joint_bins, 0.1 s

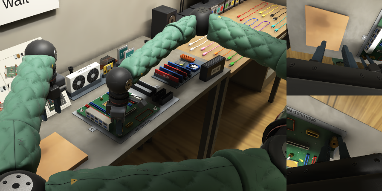R joints 93 16 -97 108 -90 83 -122, 640 140 42, 0 0 -100, -55 84 0, 21. L joints 106 57 -100 105 -81 91 -136, 758 336 175, 0 0 -100, -6 -100 0, 42. Torso joints 622. Camera 50 830 823, 48 -67 -57, -80 -60 3

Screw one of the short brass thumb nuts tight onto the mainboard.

128 128 128 128 128 128 169 0 128 128 128 128 128 128 128 98 128
